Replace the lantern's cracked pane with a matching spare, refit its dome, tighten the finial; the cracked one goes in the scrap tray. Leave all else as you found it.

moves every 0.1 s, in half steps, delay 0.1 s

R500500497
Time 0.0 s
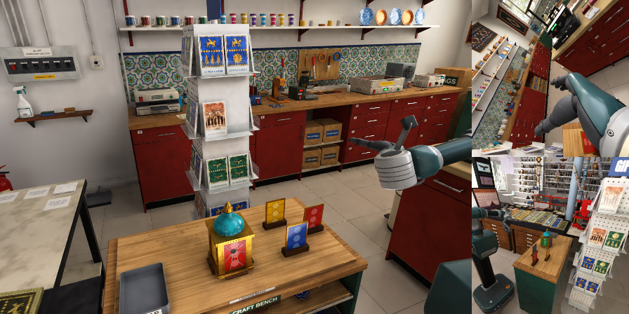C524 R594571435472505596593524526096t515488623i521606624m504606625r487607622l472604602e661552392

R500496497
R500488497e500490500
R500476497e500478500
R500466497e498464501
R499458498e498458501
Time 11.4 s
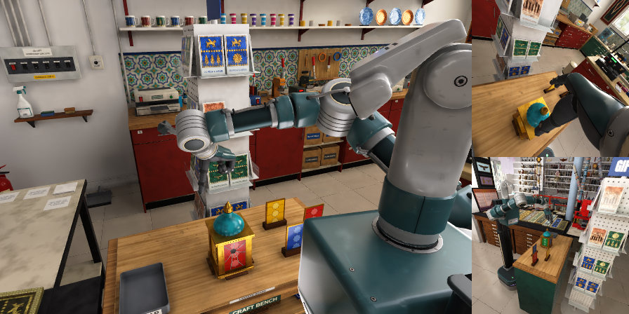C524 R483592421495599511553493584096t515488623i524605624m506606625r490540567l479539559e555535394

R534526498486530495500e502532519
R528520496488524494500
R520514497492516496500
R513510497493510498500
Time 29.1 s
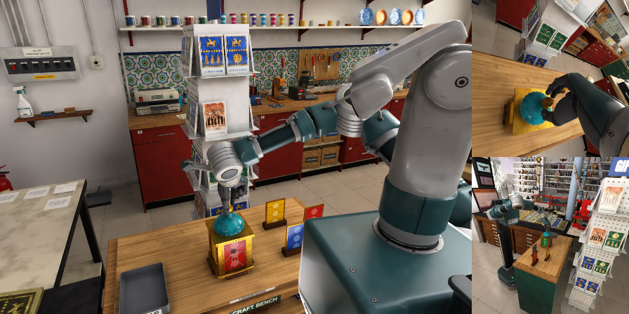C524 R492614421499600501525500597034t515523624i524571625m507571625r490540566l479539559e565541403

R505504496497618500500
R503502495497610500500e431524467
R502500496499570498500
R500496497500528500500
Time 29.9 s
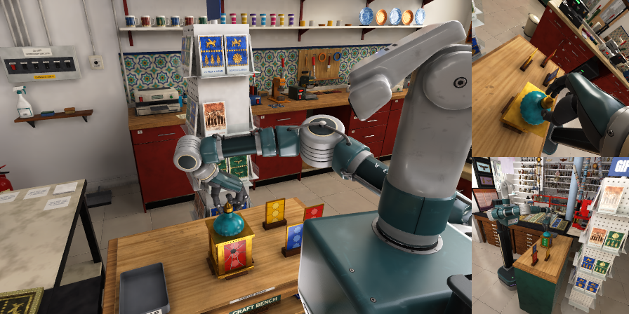C524 R492614421500600500593500537034t515523624i524571625m507571625r490540566l479539559e549556400

Rt500504500i500495500m500495500
R503500498
Rt500504500i500495500m500495500
Rt500504500i500495500m500495500
Rt500499500i500495500m500495500
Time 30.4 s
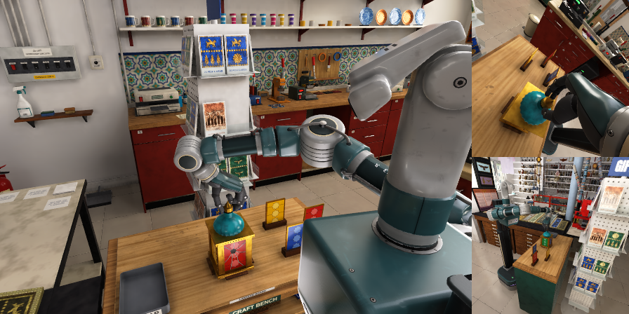C524 R492615421500600500593500537026t515525624i524566625m507567625r490540566l479539559e549556400

Ri500495500m500495500
Ri499500500m500494500
Rt501509499i499497499m500497499r500500499
Rt502517496i498494498m499495497r500500497l500500498
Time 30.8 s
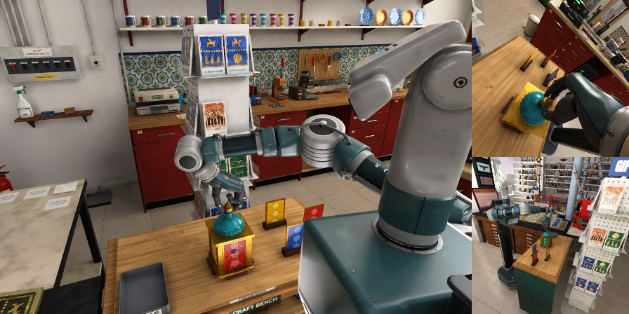C524 R492615421500600500593500537024t515524624i524563626m507562626r490540566l479539559e549556400

Rt502517496i499493498
R500500497500492500500r500500497l501500497
R502500499500476500500i499491498m500494498r500500497e513504510
R502500499500448500500r500500497l501501497
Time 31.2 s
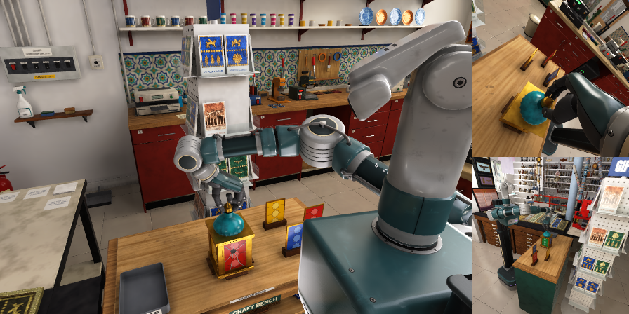C524 R492615421500600500592500539020t515527624i524563626m506562625r490540563l479539557e549556400

R502500499500414500500t500515496r500500497e552498531
R502498499500392500500t500516496i498490497m500493497r500500497l500500498
R500500497500384500500t500517496l500500498e586504542
R500500497500384500500t501519494i498489496m500492496r500501497l500500498e593514541
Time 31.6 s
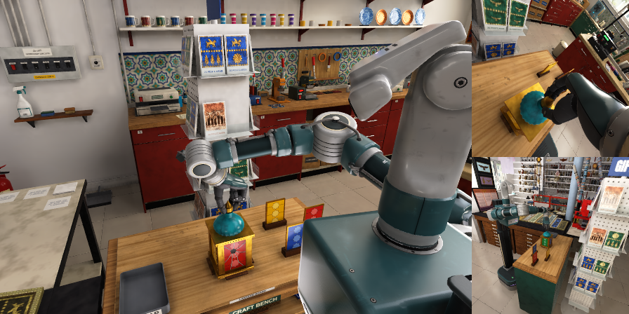C524 R492615421500600500559500581020t515527624i524563626m506562625r490540560l479540554e559555406

R500500497500384500500t501520494i498488496m500491496l500501498e602534542
R500498497500384500500
R500498497500384500500r499501499l500501499
R499500496500386500500
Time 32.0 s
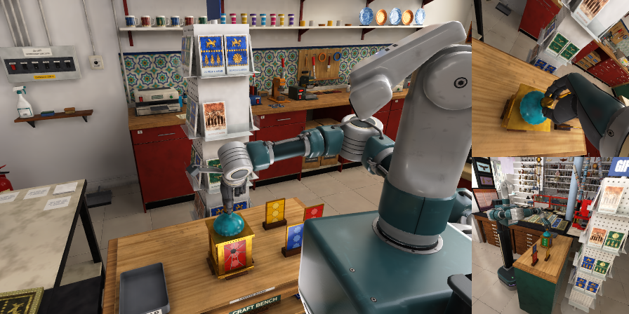C524 R492614421500600500481500598020t515528624i524564626m506562625r491541557l479540552e578559414

R499500496500388500500
R501500494498394501500r500502499l500501499
R499500496498402501500e542534505
R499500496497408500500
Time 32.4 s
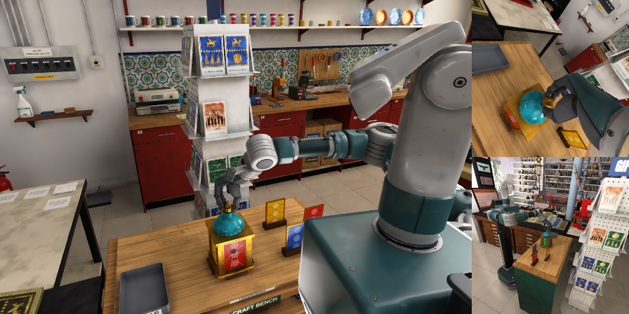C524 R492614421500600501417500556020t515529624i524564626m506563625r490542557l478541551e595566417

R501500494499410498500
R501500494497410500500
R501500494497408500500
R501500494497400500500e442536500
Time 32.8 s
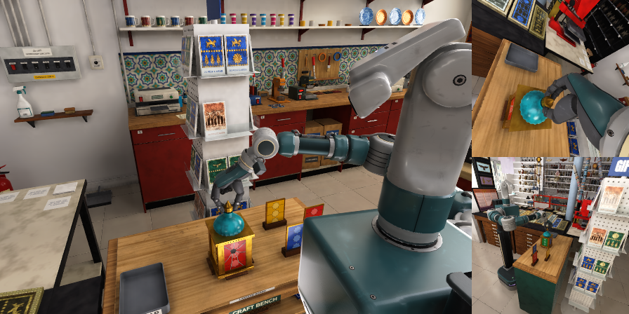C524 R492614421500600501400500495020t514529624i524564626m506563625r490543556l478542551e597574417

R501500494498392497500
R501498494498386497500
R501500494498384497500e381488481
R501500494499382498500t502515496m500491497
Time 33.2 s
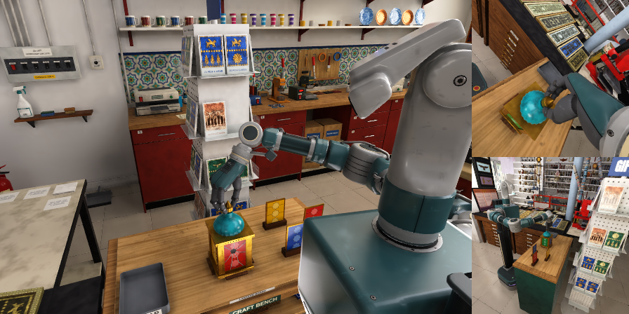C524 R491614421500600501430501429020t514529624i524564626m506563625r490543556l478542551e582579416

R502498496499390498500t502517495m500490496
R502498496499428498500t502514496i498489497m500492497
Rt502516496e466452483
Rt501518495
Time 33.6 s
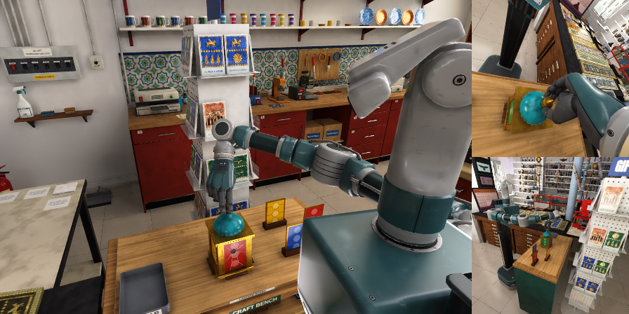C524 R491614421500600500493500400020t514527624i524563626m506562625r490543556l478542551e560575410

Rt502520494i498490496
R503498498500500500500t503520494i498489496m500491496
Rt502515496i499491497m500493497
R503498498500502500500t501505499i500497499m500498499
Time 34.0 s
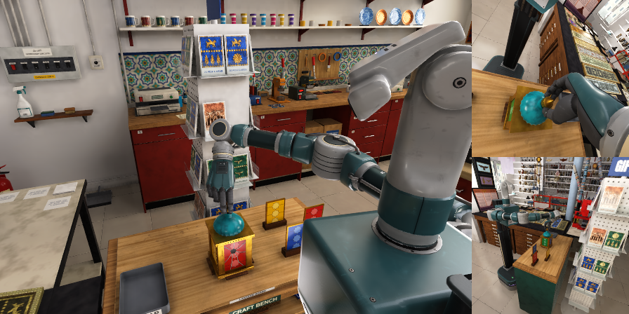C524 R491614421500600500495500400020t514528624i524563626m506562625r490543556l478542551e560570409

R503498498500506500500t500499500i500501500m500501500
R503498498500518500500t500499500m500501500
R503500498500536500500t500498500i499502500m500502500
R503500498500568500500t500498500i500502500m500502500
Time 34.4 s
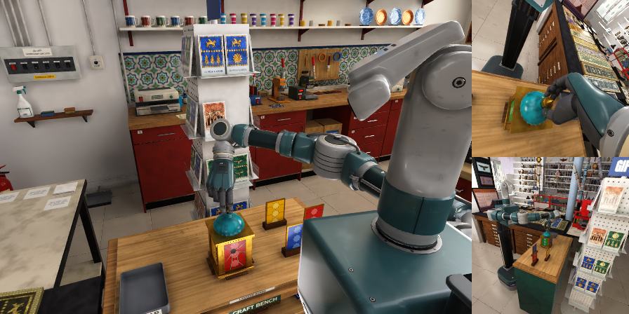C524 R491614421500600500490500400023t513526624i524564626m506563626r490543556l478542551e562570410

R502500499501598502500t501495500i500507500m500507500r500499501l500499501e612496532
R502498499501614502500t501495500i500507500m500507500r500499502
R503496498500616503500t501498500i500505500r500498506l501498505e614466515
R499498496500612503500r500499504l501499504
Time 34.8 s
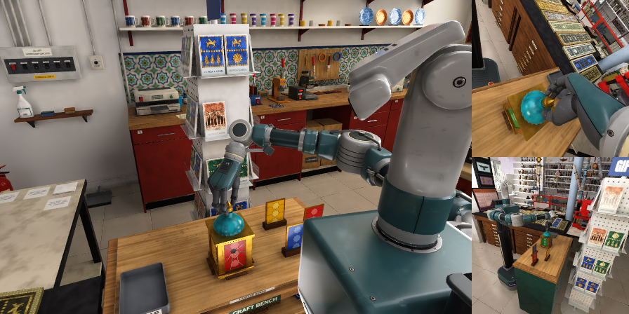C524 R492614421501600501435501424033t514522624i524570626m506569626r490542557l478541551e581569416

R498498497500606503500r500497504l501499506e570420489
R496498495500596503500t501501500r500498503l500499504
R498496497501584502500r500499503l500499504e511390466
R498498497501578502500r500500502l500500502
